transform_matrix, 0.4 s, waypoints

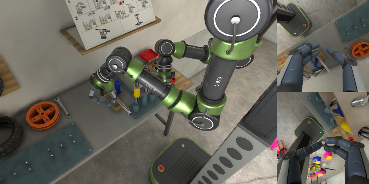R 307 93 196, 5 -12 -99, 78 -61 12, 6, tips 0 -12 129, 12 13 131, -12 10 131. L 379 393 293, 0 0 -100, 65 76 -1, 17, tips 0 18 145, 12 -17 147, -12 -16 146. Base. Camera -62 656 960, 44 -46 -77, -69 -72 4
right matrix: 0.622 0.781 0.054 0.307 0.781 -0.613 -0.120 0.093 -0.061 0.117 -0.991 0.196; gripper: 0.006; thumb: 0.000 -0.012 0.129; index: 0.012 0.013 0.131; middle: -0.012 0.010 0.131
left matrix: -0.764 0.645 -0.004 0.379 0.645 0.764 -0.004 0.393 0.000 -0.005 -1.000 0.293; gripper: 0.017; thumb: 0.000 0.018 0.145; index: 0.012 -0.017 0.147; middle: -0.012 -0.016 0.146
base: 0.000 0.000 0.000

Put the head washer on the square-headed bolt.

right matrix: 0.715 0.699 0.009 0.378 0.699 -0.714 -0.021 0.126 -0.008 0.022 -1.000 0.248; gripper: 0.000; thumb: 0.000 -0.009 0.127; index: 0.012 0.009 0.129; middle: -0.012 0.008 0.130
left matrix: -0.764 0.645 -0.004 0.379 0.645 0.764 -0.004 0.393 0.000 -0.006 -1.000 0.293; gripper: 0.018; middle: -0.012 -0.017 0.147
